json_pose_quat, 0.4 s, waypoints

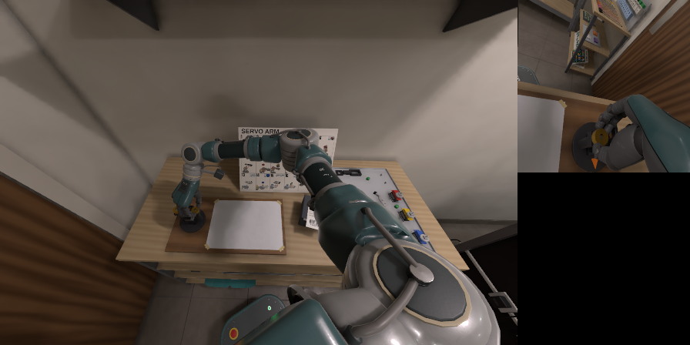R 505 18 122, 0 -1 -100, -51 86 -1, 19, tips 14 31 124, 24 64 125, 6 65 125, -10 40 60, -21 40 54. Base. Head -29 50. Camera 122 -40 702, 56 -31 -77, -49 -87 0
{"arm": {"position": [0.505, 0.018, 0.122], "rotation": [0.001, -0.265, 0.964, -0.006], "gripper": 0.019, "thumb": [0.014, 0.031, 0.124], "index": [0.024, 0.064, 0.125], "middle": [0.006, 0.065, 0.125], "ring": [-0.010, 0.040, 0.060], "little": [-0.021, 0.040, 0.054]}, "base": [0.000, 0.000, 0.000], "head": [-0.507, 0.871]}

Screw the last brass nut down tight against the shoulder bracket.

{"arm": {"position": [0.505, 0.017, 0.122], "rotation": [0.001, 0.086, 0.996, -0.003], "gripper": 0.004, "thumb": [0.016, 0.042, 0.121], "index": [0.023, 0.058, 0.123], "middle": [0.006, 0.058, 0.122], "ring": [-0.010, 0.042, 0.057], "little": [-0.021, 0.041, 0.052]}, "base": [0.000, -0.001, -0.001], "head": [-0.506, 0.872]}
